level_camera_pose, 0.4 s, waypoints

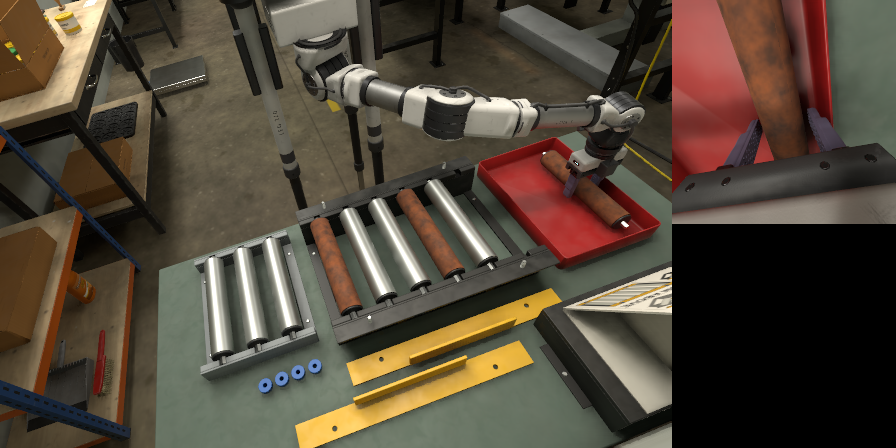R 521 744 671, 0 100 0, 95 0 30, 62. Base. Camera 768, -11 76 64, 99 15 0
R630686418500600500595500530062 B500500500

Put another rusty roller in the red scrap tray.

R630686418500600500595500530056
